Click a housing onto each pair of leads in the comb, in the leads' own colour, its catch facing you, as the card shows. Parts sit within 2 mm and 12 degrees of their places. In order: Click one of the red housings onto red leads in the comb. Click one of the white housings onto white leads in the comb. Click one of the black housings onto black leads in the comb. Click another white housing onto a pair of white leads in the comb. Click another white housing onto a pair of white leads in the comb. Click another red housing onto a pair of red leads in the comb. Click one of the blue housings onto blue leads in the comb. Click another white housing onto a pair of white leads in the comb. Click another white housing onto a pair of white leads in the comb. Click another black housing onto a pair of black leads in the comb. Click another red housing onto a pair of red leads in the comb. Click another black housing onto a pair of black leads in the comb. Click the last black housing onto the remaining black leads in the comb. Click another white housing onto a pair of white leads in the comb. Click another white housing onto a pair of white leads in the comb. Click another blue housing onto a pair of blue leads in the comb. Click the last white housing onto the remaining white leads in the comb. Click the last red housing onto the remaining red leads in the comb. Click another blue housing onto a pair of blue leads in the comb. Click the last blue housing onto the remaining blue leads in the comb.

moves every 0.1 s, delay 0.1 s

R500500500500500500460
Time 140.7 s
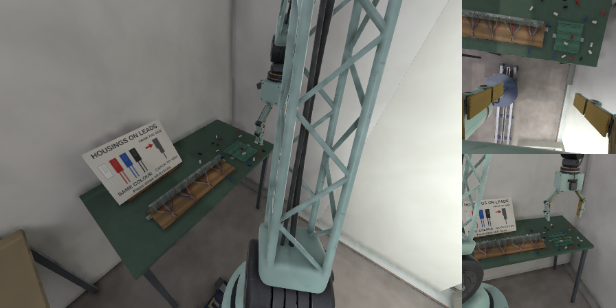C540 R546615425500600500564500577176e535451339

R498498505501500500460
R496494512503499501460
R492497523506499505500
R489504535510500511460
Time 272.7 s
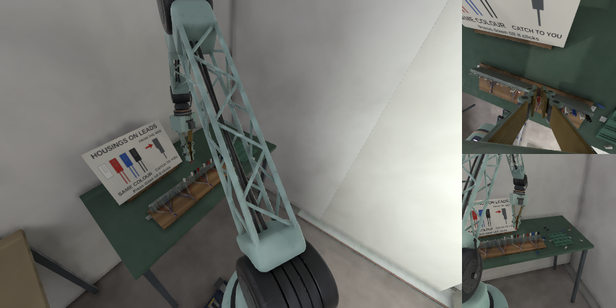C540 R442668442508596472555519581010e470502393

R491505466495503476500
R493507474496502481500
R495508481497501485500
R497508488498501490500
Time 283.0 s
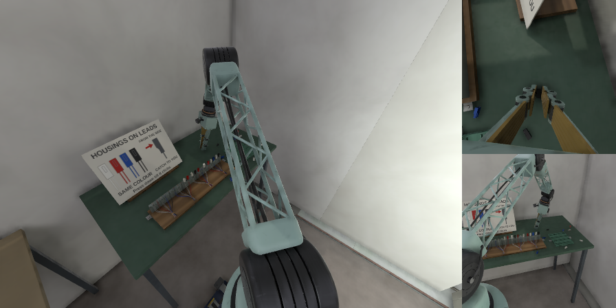C540 R452697506478597486447500585020e492545426

R501500500500500501500
R502500501496500506500
R503499501493500511500
R505499503490500516500
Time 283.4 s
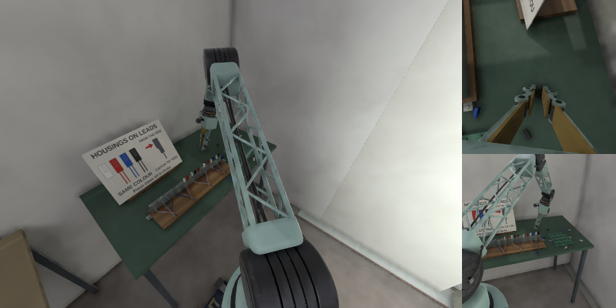C540 R452697506476596485447500585019e493546427

R504498503488500520500
R505500504487501522500
R505501503486501523500
R504501503487500523500
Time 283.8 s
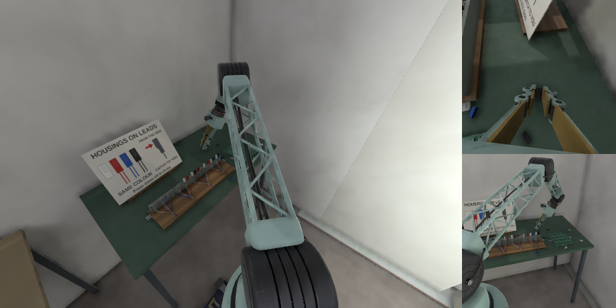C540 R454697507455585471447501585019e505561433

R505502503487500522500
R504502502489501519500
R503502501492501515500
R501501500495501510500
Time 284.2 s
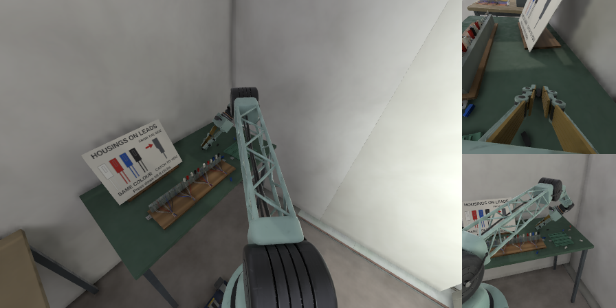C540 R456697508436565459447501585019e516587439

hold
hold
hold
hold
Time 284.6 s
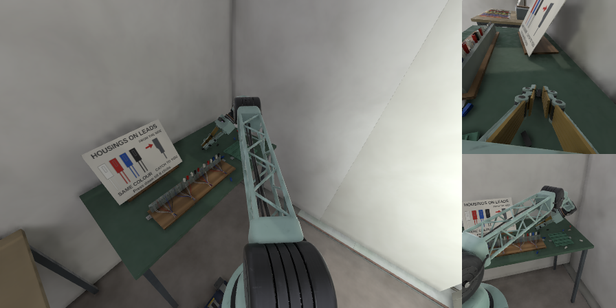C540 R456697509431558457447500585019e519595439

hold
R500500500500500501481
hold
R500501500500500500500
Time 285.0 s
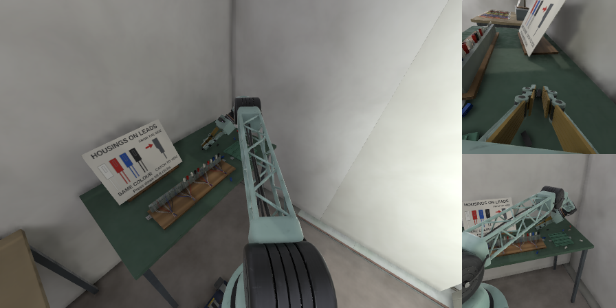C540 R456697509430558457447500585019e519596439

R500500500
hold
hold
R500499500
R500496500
